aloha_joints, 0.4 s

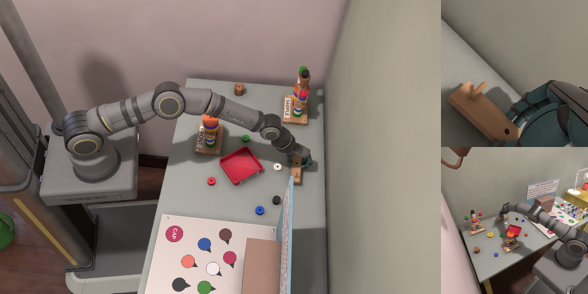R joints -14 70 -28 52 22 27 10, 707 -7 794, 0 0 -100, 96 -27 0, 26, tips 12 19 105, 18 57 106, 3 58 105. Torso joints 508. Base. Camera 399 -717 1961, 4 56 -83, 100 -8 -1
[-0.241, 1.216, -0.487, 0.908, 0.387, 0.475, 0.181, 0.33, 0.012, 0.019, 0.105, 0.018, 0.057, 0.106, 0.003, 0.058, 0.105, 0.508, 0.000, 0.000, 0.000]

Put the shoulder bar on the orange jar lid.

[-0.507, 0.797, -0.579, 1.487, 0.384, 0.357, 0.137, 0.15, 0.013, 0.026, 0.103, 0.018, 0.053, 0.105, 0.003, 0.055, 0.105, 0.507, 0.000, 0.000, 0.000]
